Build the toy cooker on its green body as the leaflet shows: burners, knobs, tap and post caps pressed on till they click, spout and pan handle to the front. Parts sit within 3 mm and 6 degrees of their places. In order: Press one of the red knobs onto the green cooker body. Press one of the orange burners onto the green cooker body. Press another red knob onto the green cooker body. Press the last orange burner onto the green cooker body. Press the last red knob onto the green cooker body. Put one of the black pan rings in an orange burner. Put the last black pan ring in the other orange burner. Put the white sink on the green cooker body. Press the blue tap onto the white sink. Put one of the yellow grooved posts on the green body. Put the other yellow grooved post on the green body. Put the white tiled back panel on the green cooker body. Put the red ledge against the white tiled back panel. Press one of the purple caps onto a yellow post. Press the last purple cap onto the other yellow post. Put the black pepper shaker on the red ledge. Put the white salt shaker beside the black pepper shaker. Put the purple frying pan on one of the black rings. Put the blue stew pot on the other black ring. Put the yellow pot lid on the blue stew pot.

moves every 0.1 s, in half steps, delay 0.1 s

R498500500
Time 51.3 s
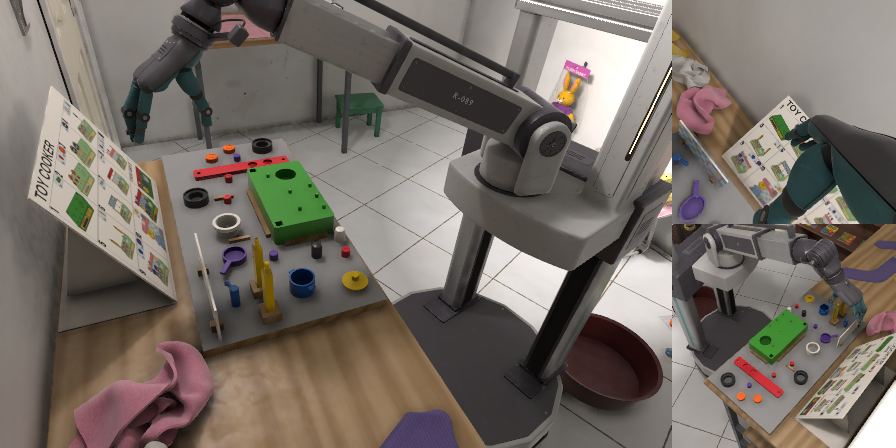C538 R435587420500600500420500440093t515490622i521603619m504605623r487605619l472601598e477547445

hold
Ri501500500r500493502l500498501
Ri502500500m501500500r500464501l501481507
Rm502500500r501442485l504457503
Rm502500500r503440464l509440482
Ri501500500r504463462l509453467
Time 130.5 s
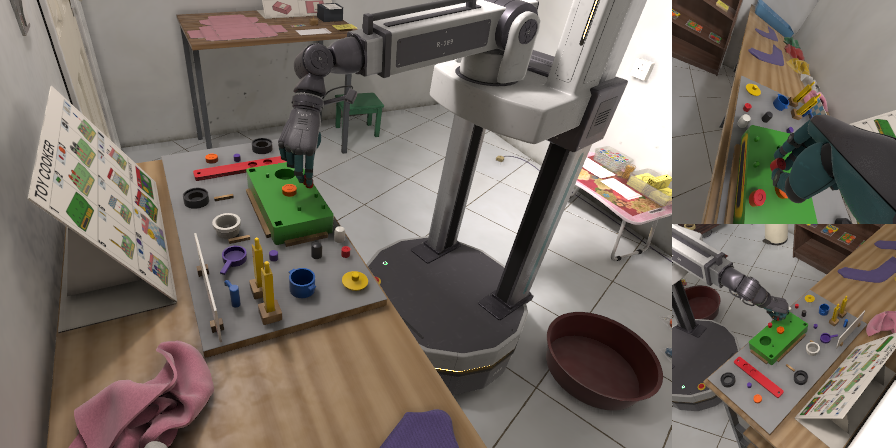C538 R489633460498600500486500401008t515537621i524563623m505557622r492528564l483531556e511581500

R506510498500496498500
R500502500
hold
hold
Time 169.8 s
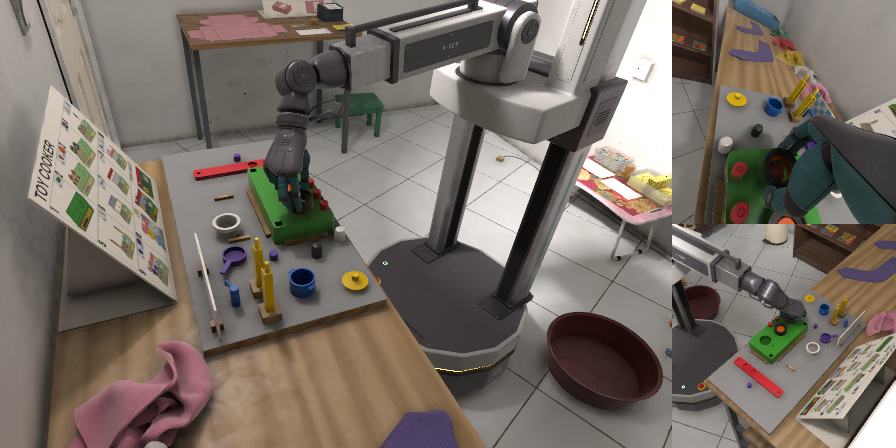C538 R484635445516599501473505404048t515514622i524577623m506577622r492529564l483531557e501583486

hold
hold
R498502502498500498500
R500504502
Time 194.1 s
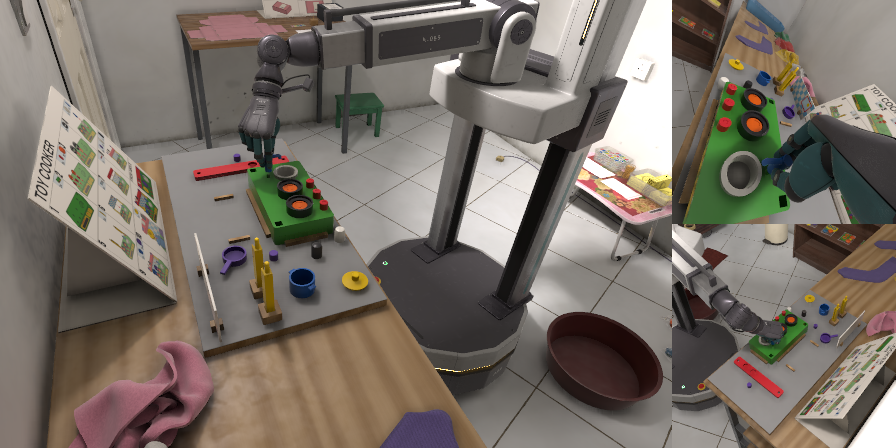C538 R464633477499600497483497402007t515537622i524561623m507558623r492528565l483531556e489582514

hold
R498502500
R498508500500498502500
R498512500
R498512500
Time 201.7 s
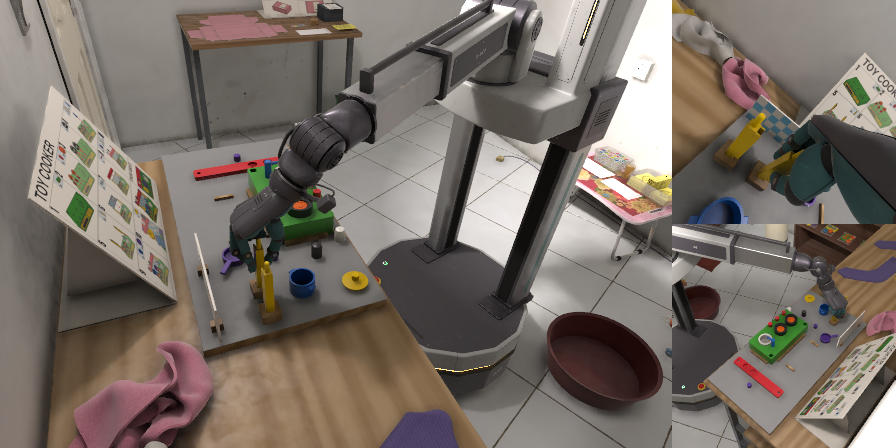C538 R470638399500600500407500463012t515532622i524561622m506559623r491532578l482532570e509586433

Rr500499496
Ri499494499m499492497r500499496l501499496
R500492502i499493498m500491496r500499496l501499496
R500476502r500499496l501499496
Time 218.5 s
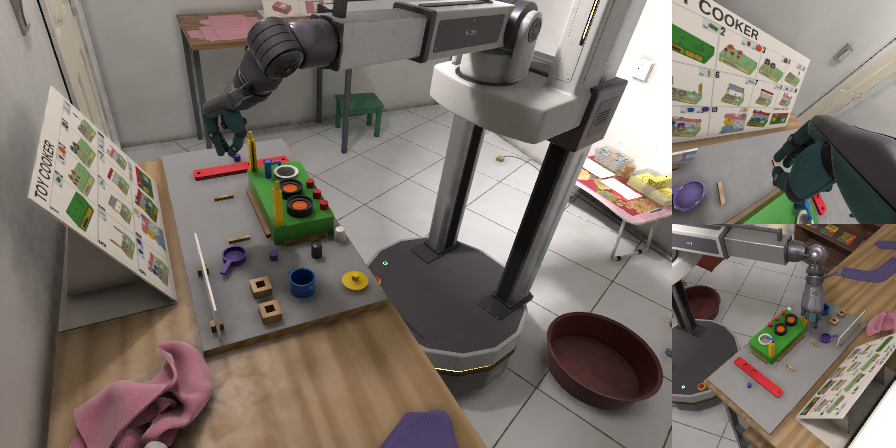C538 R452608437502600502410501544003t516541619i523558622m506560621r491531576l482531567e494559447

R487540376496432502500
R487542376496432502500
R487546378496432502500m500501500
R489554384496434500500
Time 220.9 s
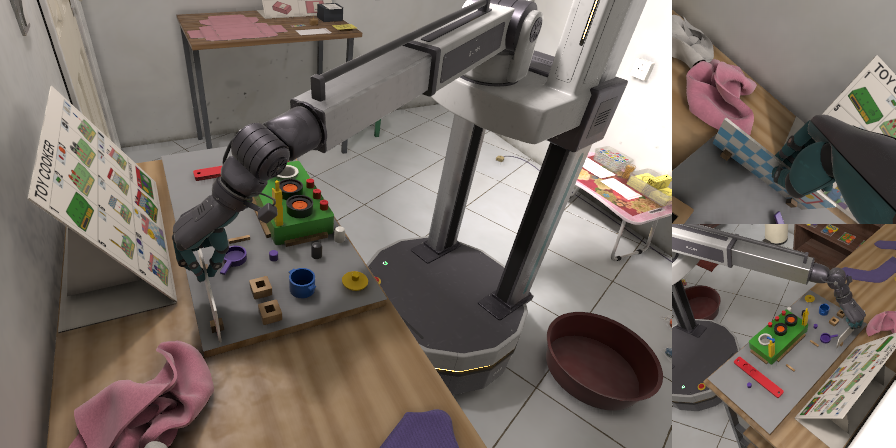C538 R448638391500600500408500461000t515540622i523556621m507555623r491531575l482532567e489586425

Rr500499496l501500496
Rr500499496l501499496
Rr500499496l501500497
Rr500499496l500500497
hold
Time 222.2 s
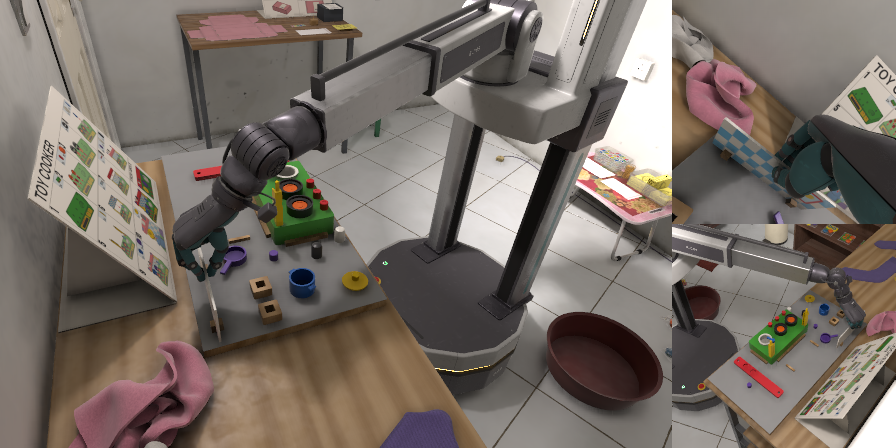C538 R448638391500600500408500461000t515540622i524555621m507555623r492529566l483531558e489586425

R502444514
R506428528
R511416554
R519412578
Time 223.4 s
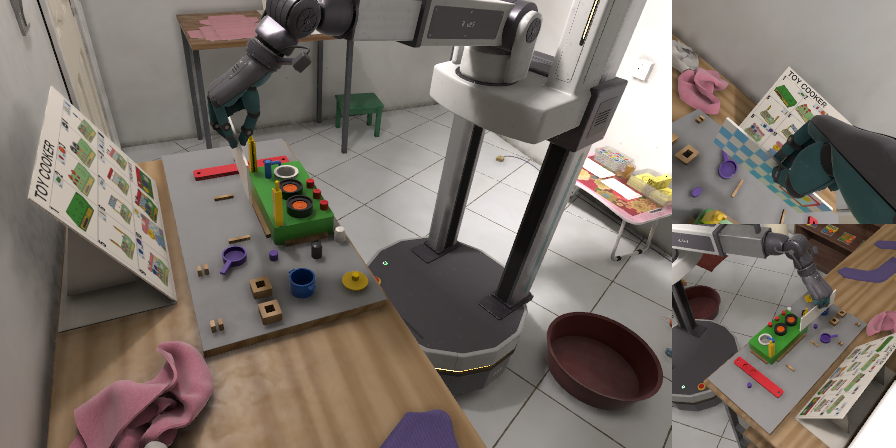C538 R459595435500600500408500461000t516540622i524556621m507555623r492529566l483531558e502550465

R525510602502500498500
R519556584
R509576550
R502568520
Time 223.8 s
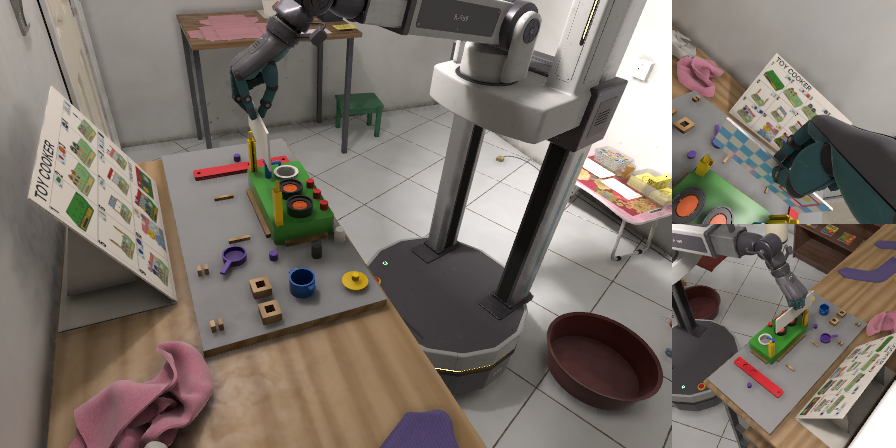C538 R464596456500600500408500461000t516540622i524556621m507555623r492529566l483531558e508551484

R500540504
hold
hold
R498500500
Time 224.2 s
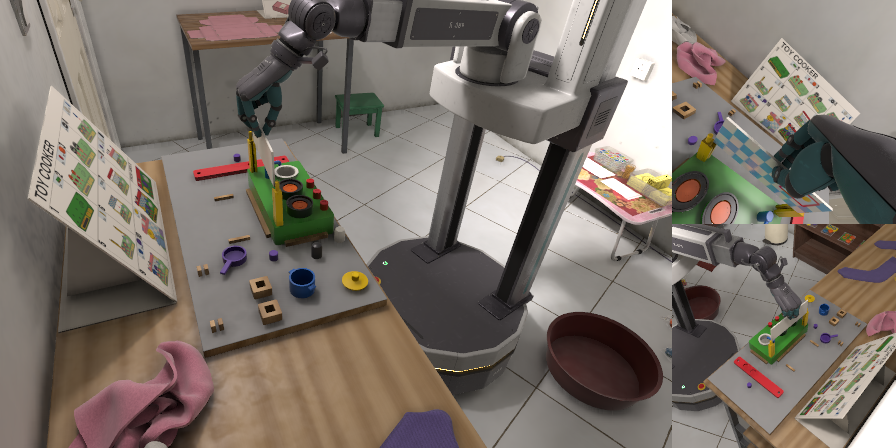C538 R465605459500600501408501461000t516540622i524556621m507555623r492529566l483531558e509558487

hold
hold
hold
R498502500
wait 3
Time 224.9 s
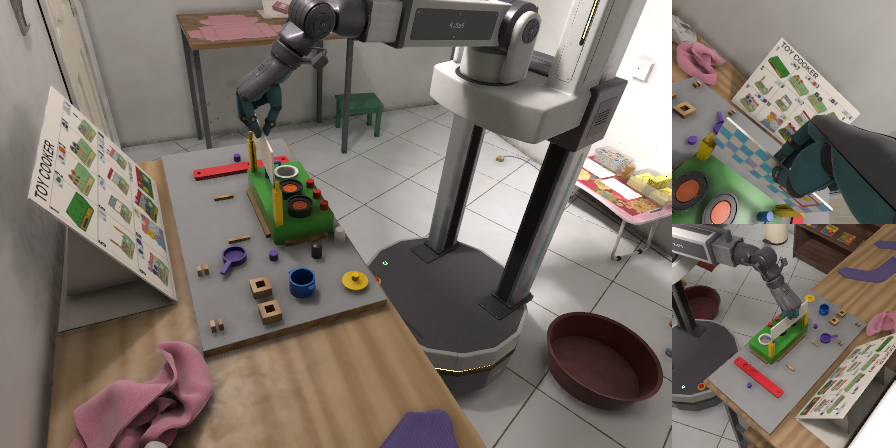C538 R465605458500600501408501461000t516540622i524556621m507555623r492529566l483531558e509558487

R496498498502496500500
R496498496504492502500
hold
R498500500502498500500
R498500500
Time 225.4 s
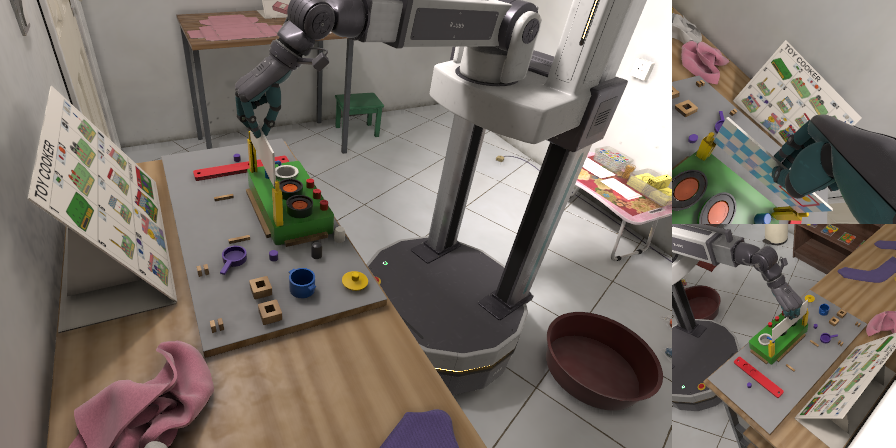C538 R464605458499600503409501458000t516540622i524556621m507555623r492529566l483531558e508558486

hold
hold
hold
R500502502498498500500
R500506502
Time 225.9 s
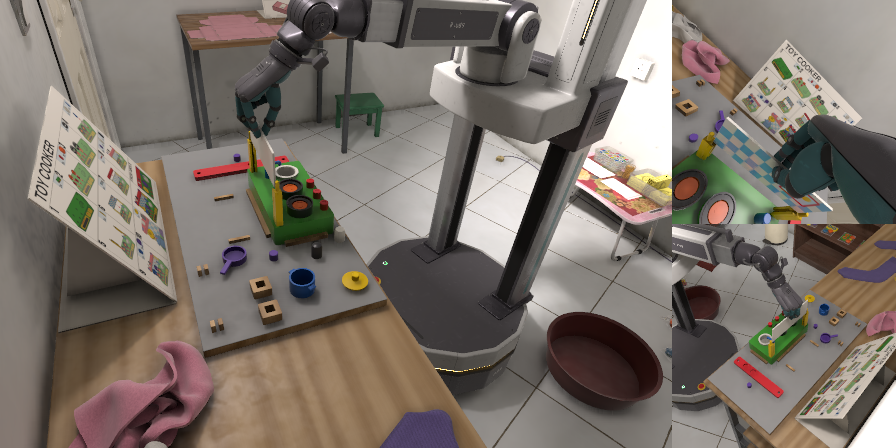C538 R464605458500600503409501458000t516540622i524556621m507555623r492529566l483531558e508558486

R498510502
R498512500
R498512500
R498512500
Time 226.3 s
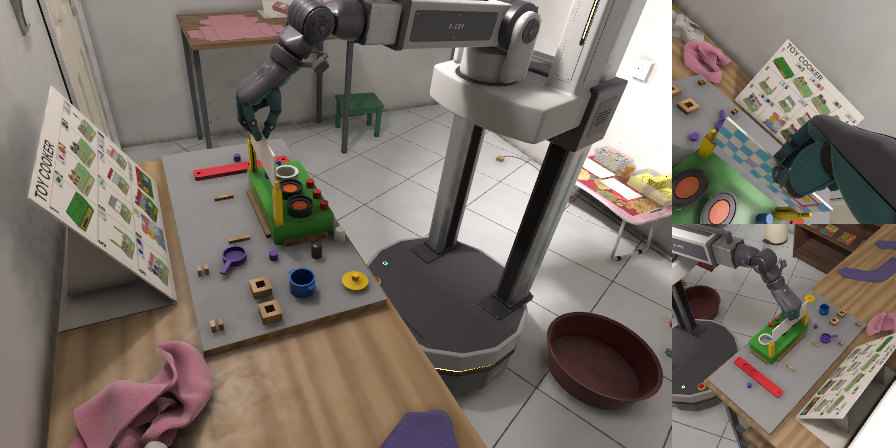C538 R464607458500600502410501457000t516540622i524556621m507555623r492529566l483531558e508560487

R498508502
hold
hold
R498504500
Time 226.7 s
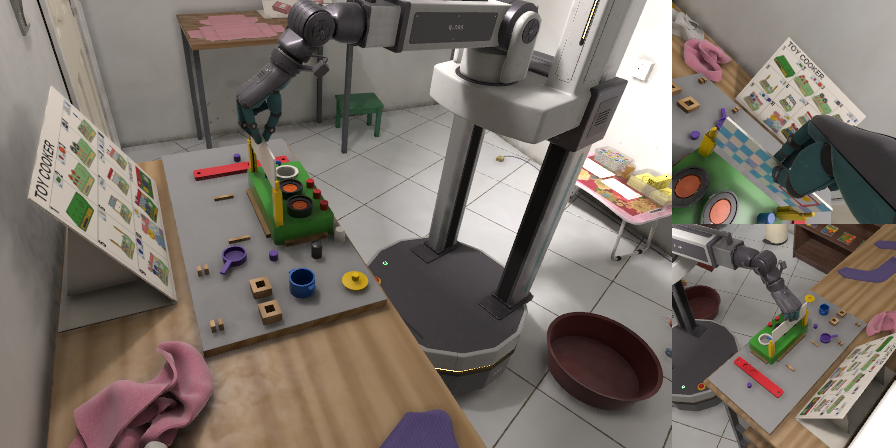C538 R464609458500600502410501457000t516540622i524556621m507555623r492529566l483531558e508561487

R498518500
R498534500
R500544500
R500546500
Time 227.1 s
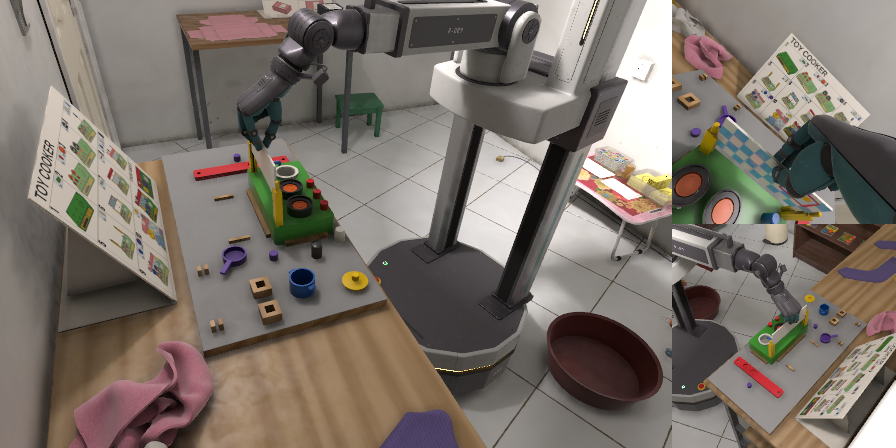C538 R464613458500600502410501457000t516540622i524556621m507555623r492529566l483531558e508564487

R500548500
R498546500
R498538500
R498528500
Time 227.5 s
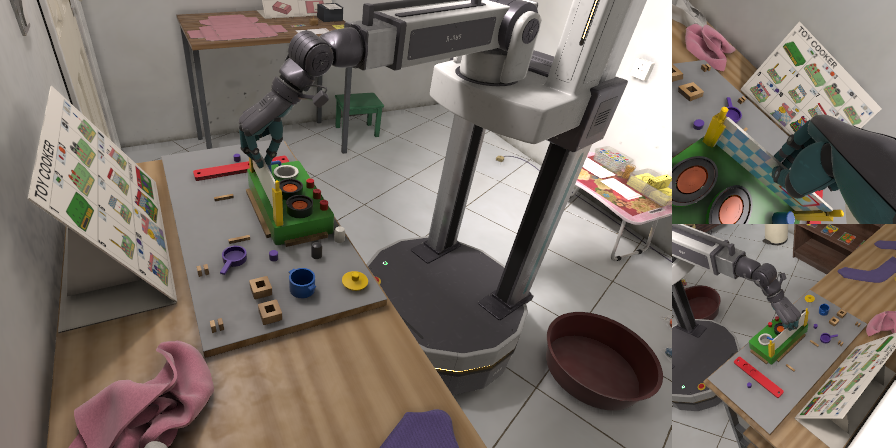C538 R465623458500600502410501457000t516540622i524556621m507555623r492529566l483531558e509572487

R498514500
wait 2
Rt500504499i500499500m499498499r500500499
Rt500501500i500499500m500499500r500501500l501500500
Rt500499500i500501500m500501500r499500500l500500499
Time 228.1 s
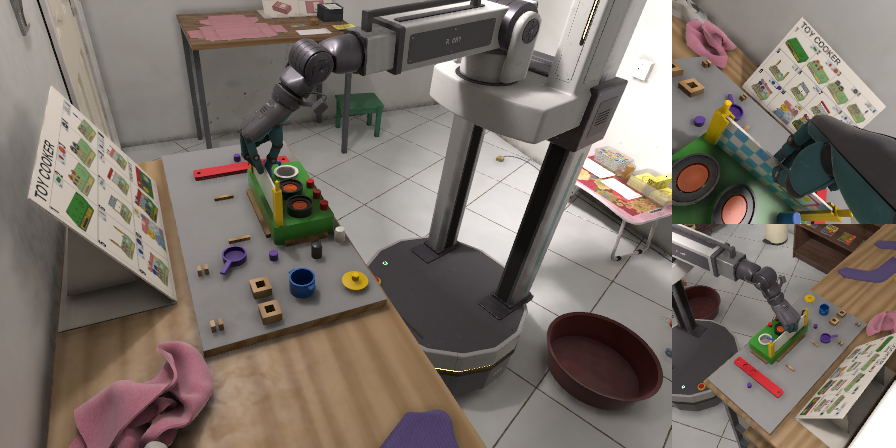C538 R464626458500600502410501457000t515540622i524556621m507555623r492529566l483531558e509575487

Rr500500499l499500500
Rt500499499i500501500m500501499l500500501
Rt500499500i500502501m500502500l500500501
Rt500495500i500505501m500505500r500500501l501500501
R498486502500498500500i500505501m500506500r500500505l500500502
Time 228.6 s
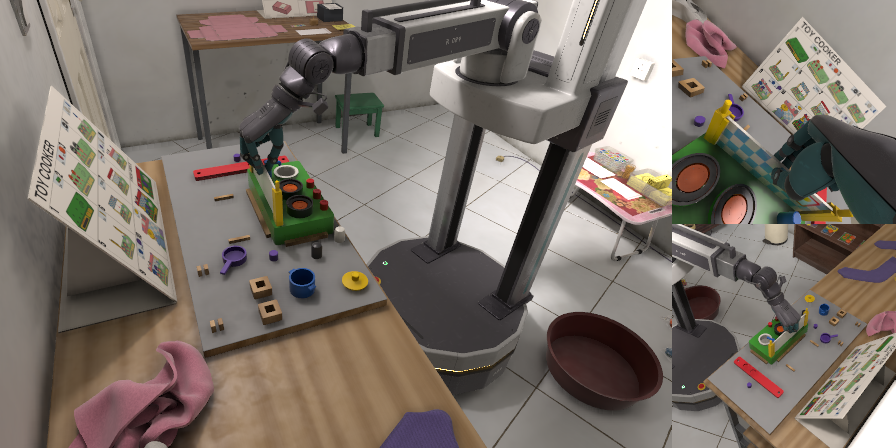C538 R464626458500600502410501457005t515538622i524558622m507557623r492529566l482531558e509575487

R498458504m500504500r500499506l501500506
R492436522500482498500i500501500r499502508l500501509
R479434558500446498500i500499500r499502507l500501508
R469446588498418498500t500498500i500502500m500502500
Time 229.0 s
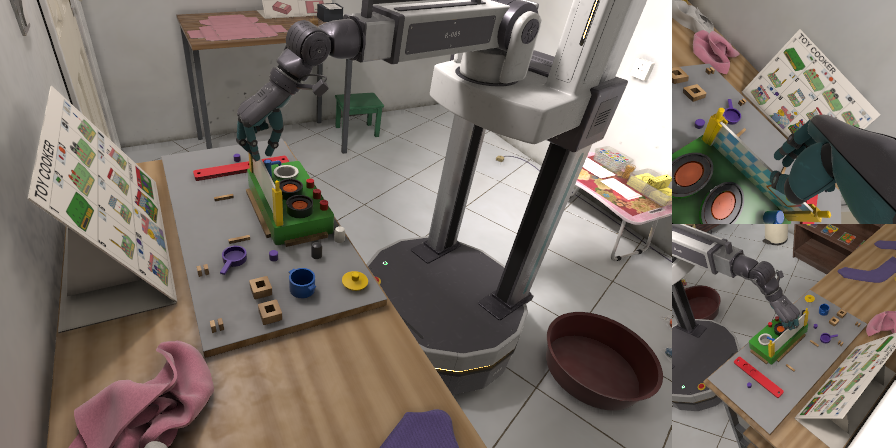C538 R463615464500600503419501442014t515533622i524562623m507562623r491530576l482531567e505566494

R465464602498406500500t500494500i500505500m500506500r500501502
R463480604498404500500t500491500i500509500m500509500l500501502
R463494604498402498500t500490500i500511500m500510500l500501502
R463514604498418496500t500489500i500511500m500510500
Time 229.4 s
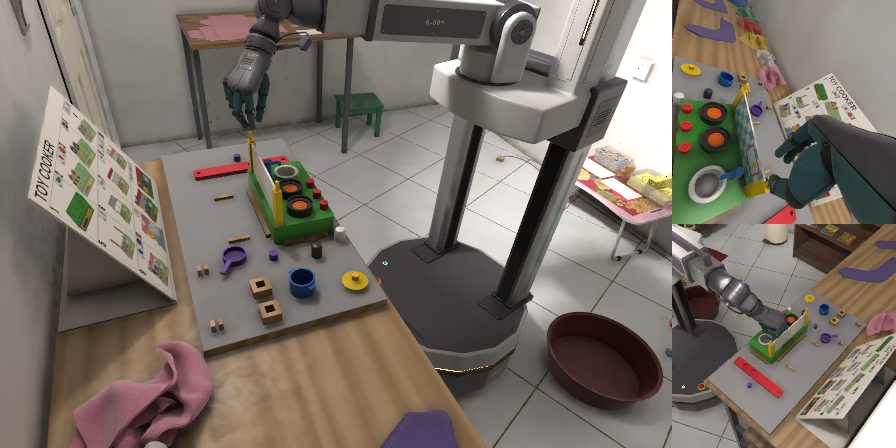C538 R456610482498600501466500406027t515526622i524568623m507569623r491531578l482532569e490562513

R463546602498448496500t500491500i500509500m500509500
R469568588500460498500
R481576558502442498500
R488582532502432498500
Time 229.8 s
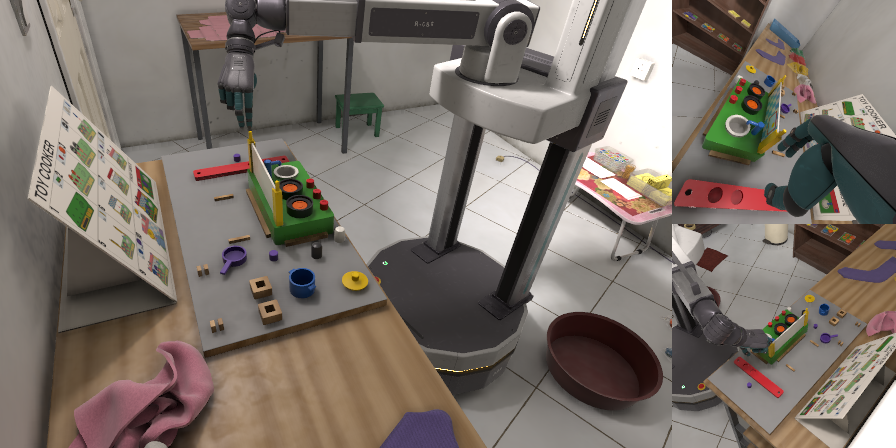C538 R450620501499600499507499400048t515517622i524579623m507579623r491532578l482532570e471569531

R492596516500448498500
R496602508500470498500
R498590504
R498562500
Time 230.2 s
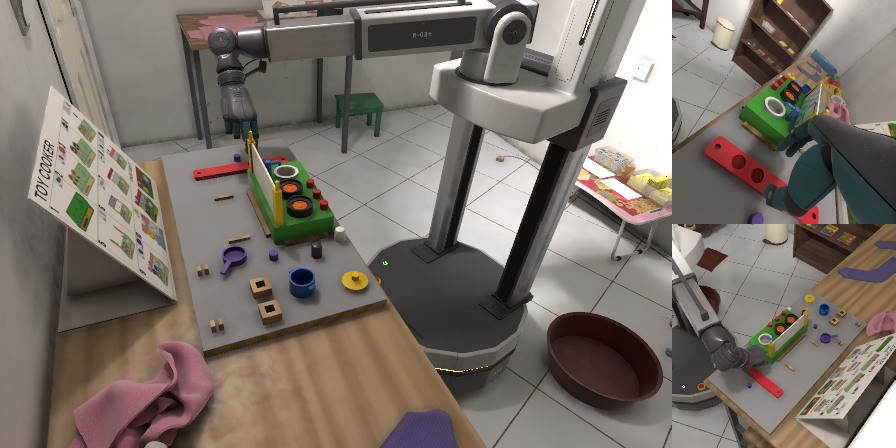C538 R448639505500600499540499408049t515516622i524579623m507580623r491532578l482532570e459585532

R500530500
hold
hold
hold
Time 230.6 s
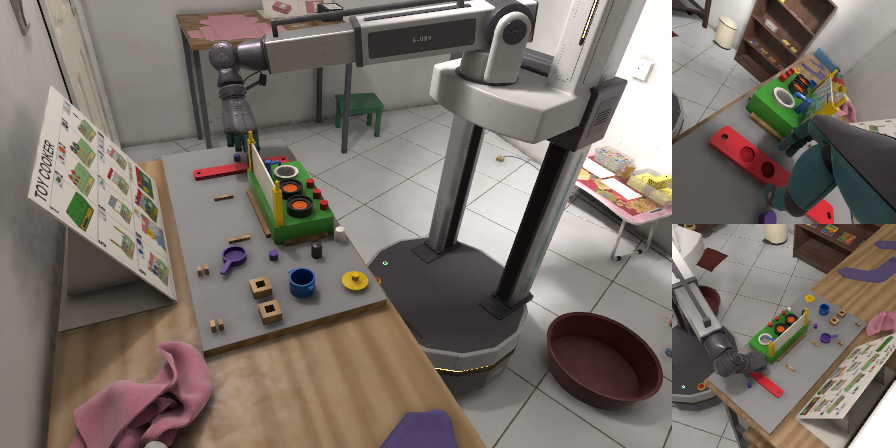C538 R449645505500600499539499408049t515516622i524579623m507580623r491532578l482532570e458592532

hold
hold
R500498498
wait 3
R498516500
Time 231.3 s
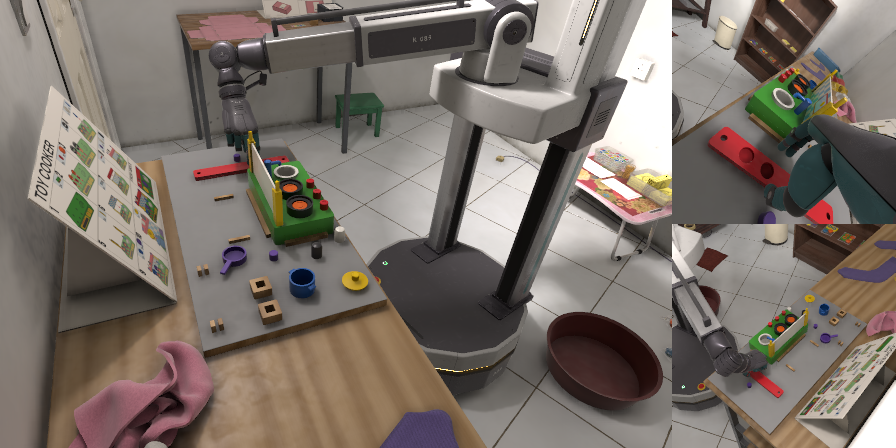C538 R449645505500600499539499408049t515516622i524579623m507580623r491532578l482532570e459592532

R498532500t500504500m500498500
R498534500t500507500i500497500m500494500
R500528498
R500516498502500502500i500496500m500494500
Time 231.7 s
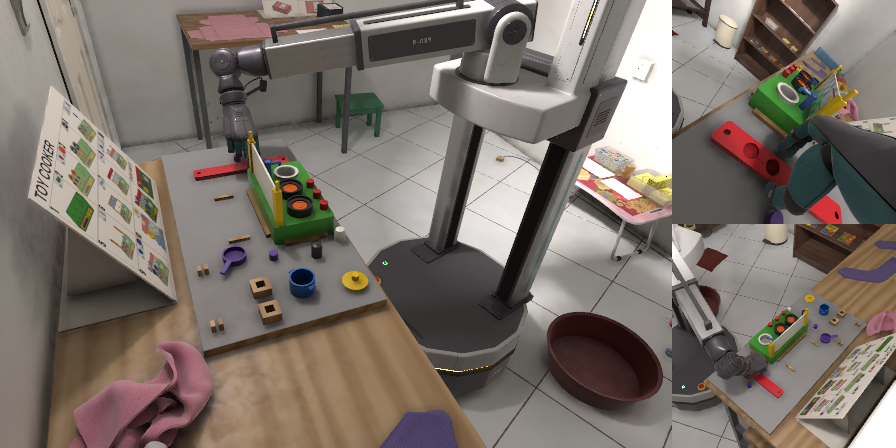C538 R448651505500600499539499408041t515521622i524578623m507576623r491532578l482532570e458597532

Rt500503500i500494500m500494500
Rt500498500i500493500m500494500
Ri500493500m500499500
Ri500493500
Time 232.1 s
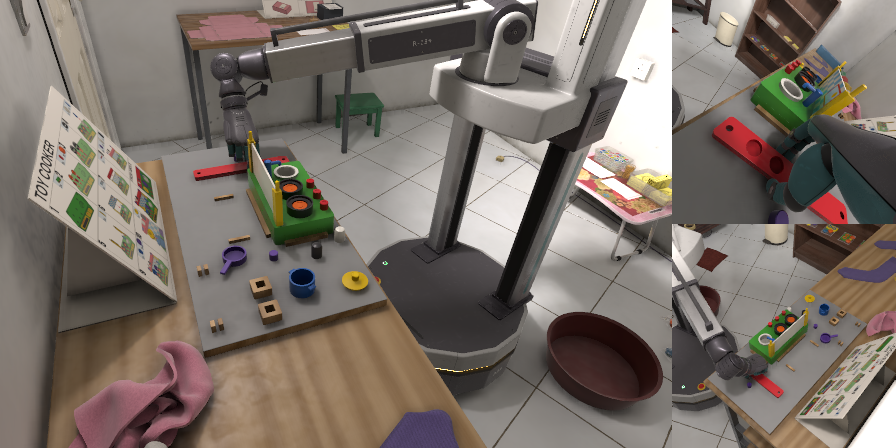C538 R449652505499600500539500408035t515522622i524572623m507571624r491532578l482532570e459597532

Rt500502499i500497499m500498499
Rt501511498i499495499m499494498r500499498l501500500
Rt501519495i499492498m499490497r500499496l501499497
Rt502523493i498489497m499489496l501499496
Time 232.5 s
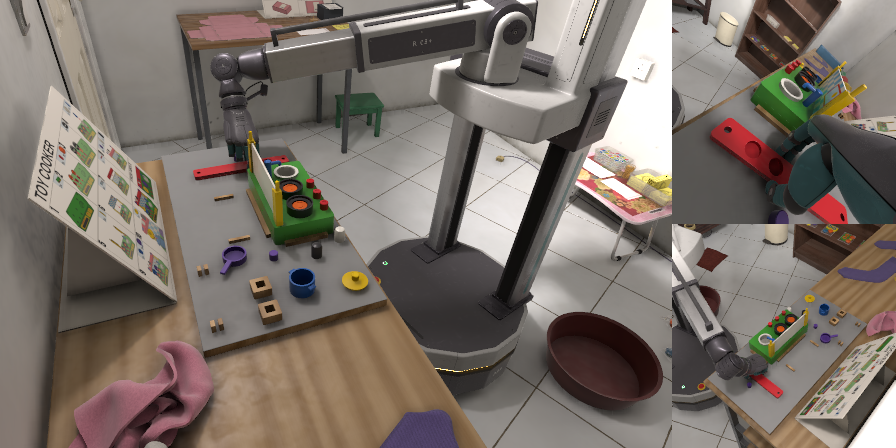C538 R449652505499600500539500408033t515521622i524568623m506569623r491531578l482532570e459597532

Ri498488497r500499496l501499496
R498494500t502525492i498486497m500487496r500499496l501500496
R498468500t503529490i498484497m500485495r500499496l501500496
R500434500t503530489i498484496r500499496l501500496
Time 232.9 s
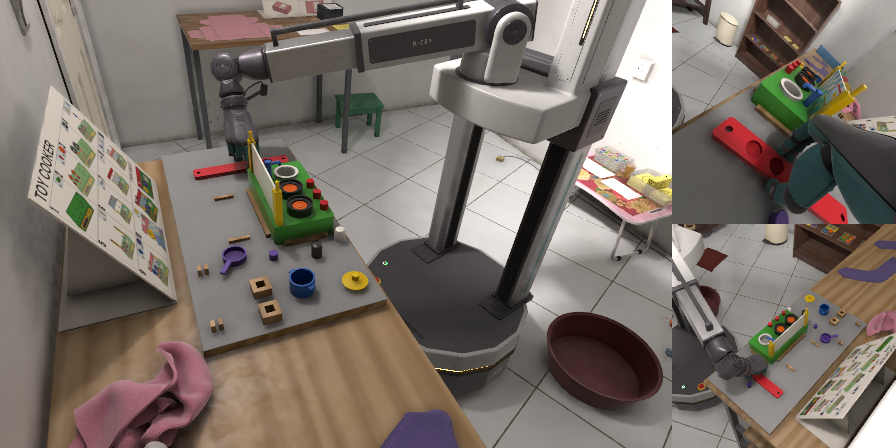C538 R448652505499600500539500408031t515523622i523568623m506568623r492530574l483531564e459597532

R500400494500504500500m499485494r500499496l501500496
R502382488500512500500r500499496l501500496
R506390480500540500500i499484496r500499496l500500497
R510406470500564500500r500500496
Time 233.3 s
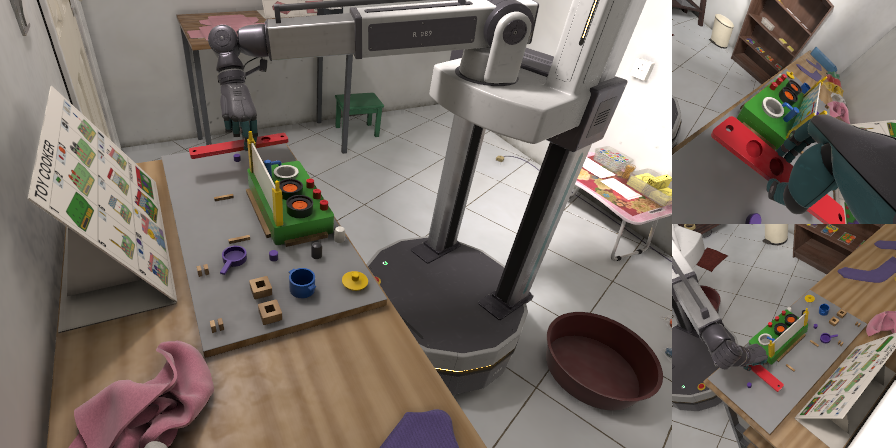C538 R449633504499600500536501407030t515523622i523568623m506568623r492529569l484531559e460581531

R517410444498558500500
R523412420498544500500r500500497
R529428402500556500500
R533450392500578502500
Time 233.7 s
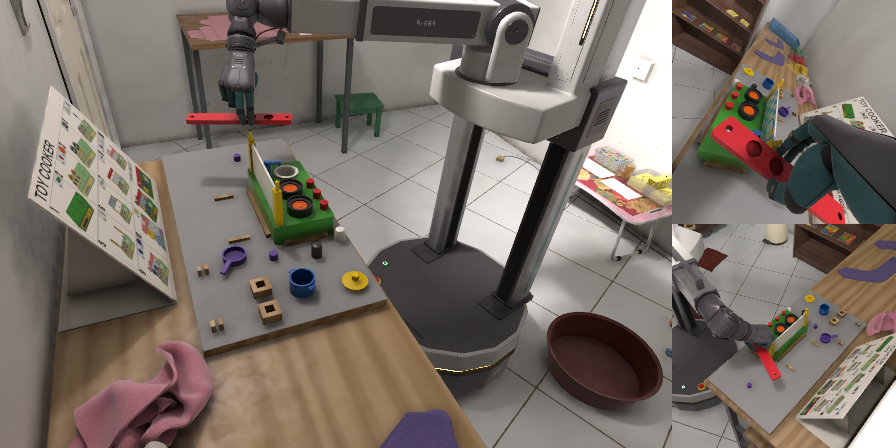C538 R452613493499600501498501400030t515523622i524568623m506568623r492529566l483531557e474564525

R535470390500592502500
R535484388500596502500
R533500388500596504500
R531518394500592504500
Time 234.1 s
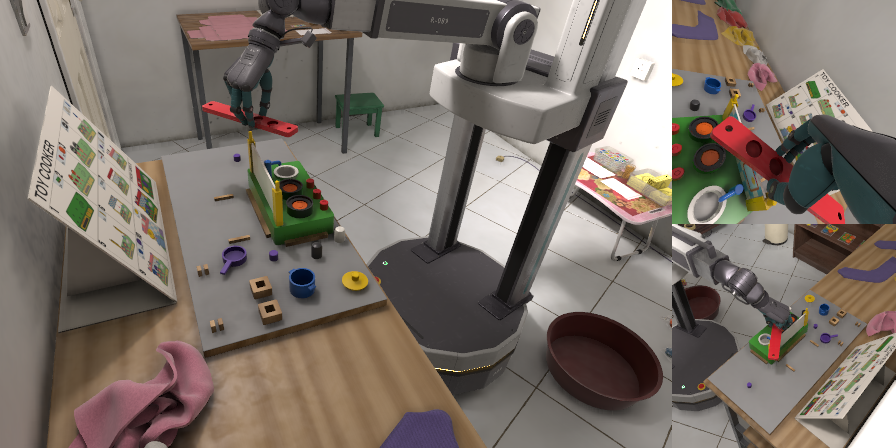C538 R460605471501600502439502420030t515523622i524568623m506568623r492528565l483531557e496558504

R523538422500568502500
R512550454500540502500
R504538480500518502500
hold
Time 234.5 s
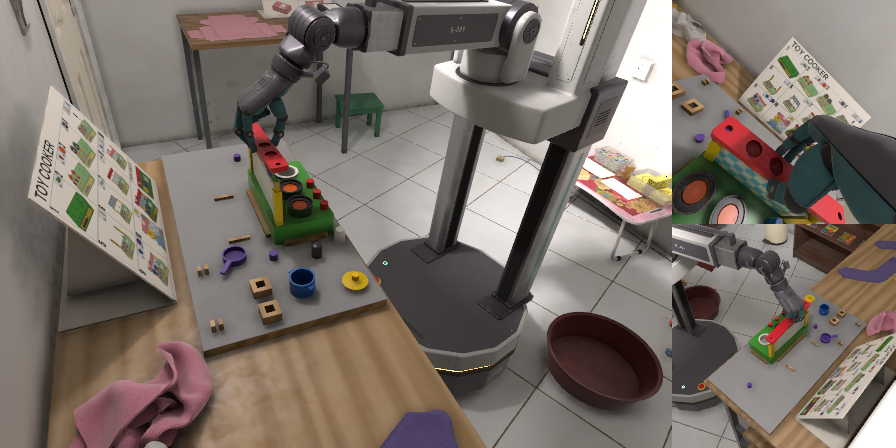C538 R466612454500600502409501460030t515523622i524568623m506568623r492528565l483531557e509563483

R500502500
hold
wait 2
R498502500
R498502502
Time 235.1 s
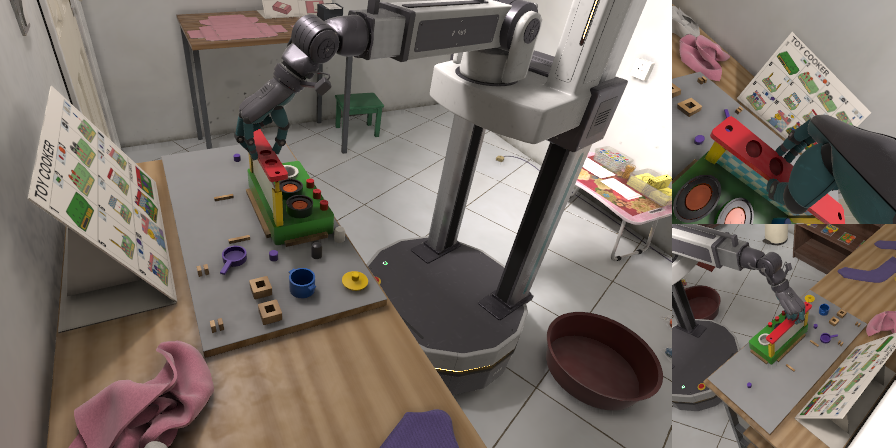C538 R466614453500600502408501462030t515523622i524568623m506568623r492528565l483531557e510565482

hold
hold
hold
R498502500502502500500
R498506500502502502500
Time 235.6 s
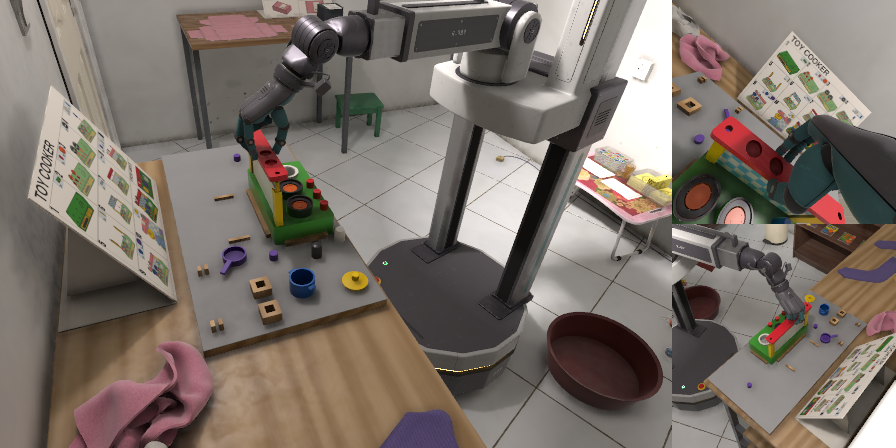C538 R466614454500600502408501462030t515523622i524568623m506568623r492528565l483531557e510565482

R498508500502502504500
R498510500
R498512500
R498512502
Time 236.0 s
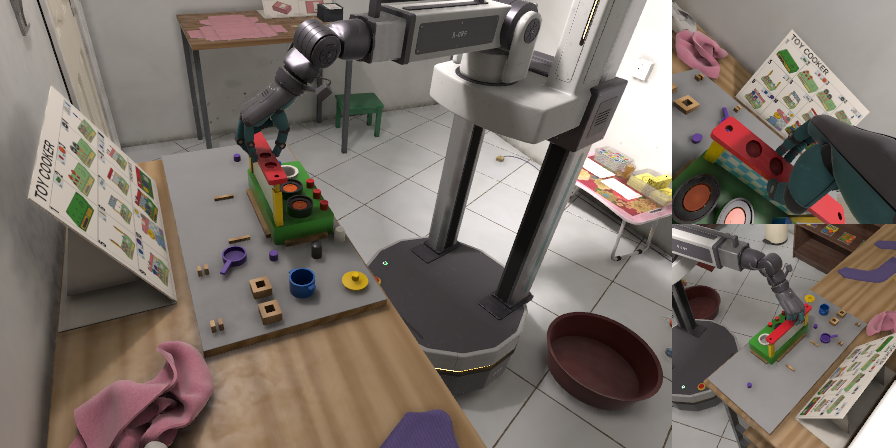C538 R466616453498600503407499463030t515523622i524568623m506568623r492528565l483531557e511567481

R498512502
R498512500
R498512500
R500512500
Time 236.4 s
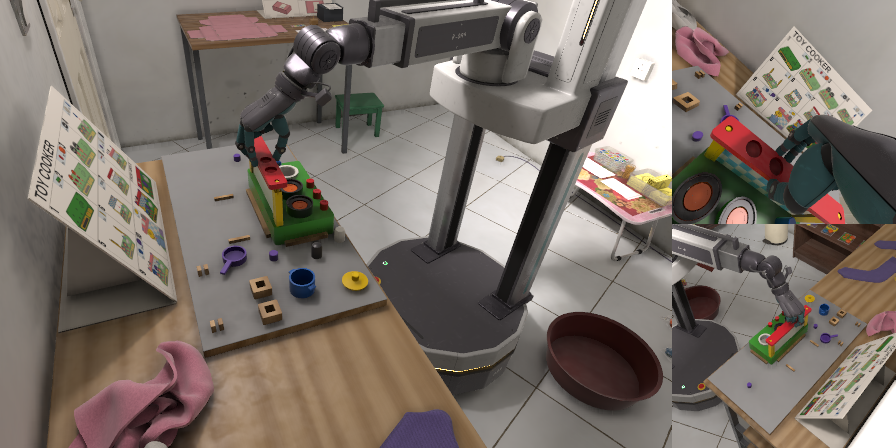C538 R466618454498600503407499463030t515523622i524568623m506568623r492528565l483531557e511569481

R500512502
R498510500
hold
hold
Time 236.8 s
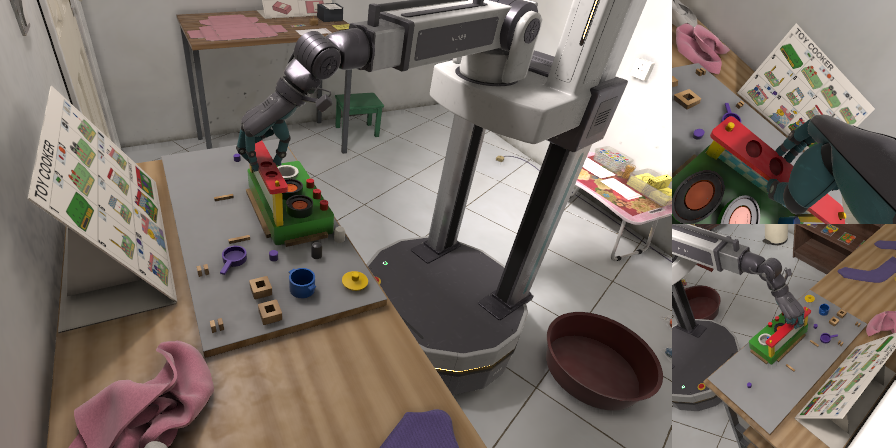C538 R466621454498600503407499463030t515523622i524568623m506568623r492528565l483531557e511571481

Rt503526492i498486497m499486495
Rt501511497i499494499m500494498r500500499
Rt500499500i500501500m500501500r500500501
Rr499500500
Ri500501500m500501500r500500499
Rt500500499i500501500m500501500r500500499
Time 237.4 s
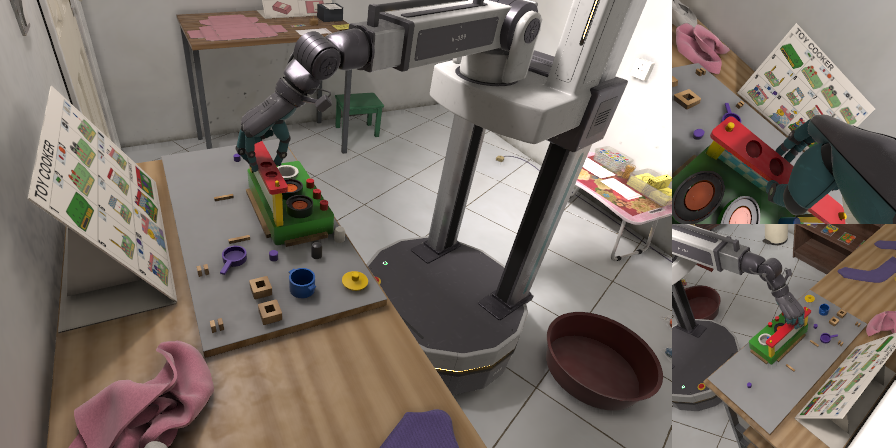C538 R466621454498600503407499463035t515520622i524570623m506570623r492528566l483531557e511571481

Rt500499500i500502500m500502500
R498486502t500495500i500507500m500506500r500500502l500500502
R496462506m500506500r500501505l500500506
R486450530t500499500r500501505l500499507
R469456566500498498500l499501508
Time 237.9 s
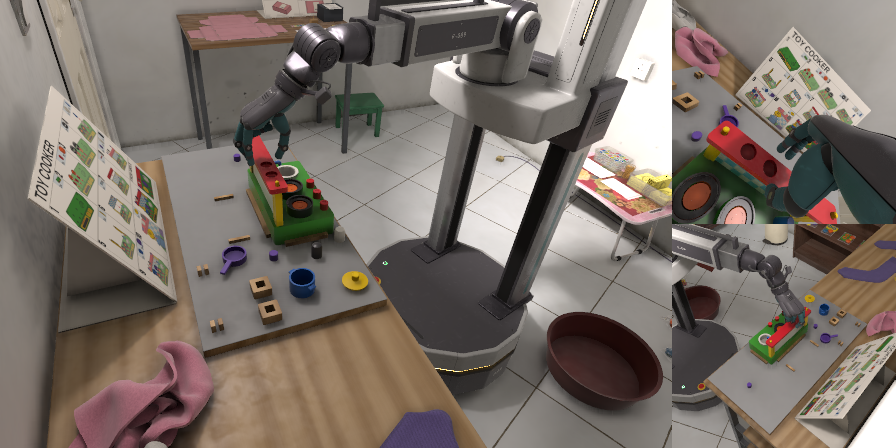C538 R465616455498600503407499463045t515516622i524576623m506576623r492529570l483531560e511568482

R459476594t500504500i500494500m500495500r499502507l499502509
R453498606498496500500t500505500
R453516608498496500500t500505500m500495500
R453526608t500504500
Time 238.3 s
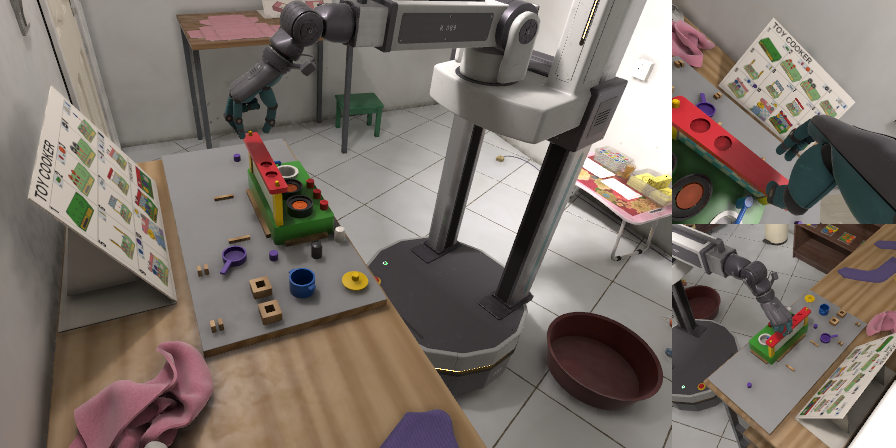C538 R457612474498600502408499461036t515520622i524571623m506572623r491531577l482532570e505564496

R453532608500498498500t500501500i500499500
R453538604498498498500t501505499i499496499m500496499r500500499l501500500
R455546600t500501500i500499500m500499500r500501500l501500501
R457558596500498500500t500501500i500501500r501500500
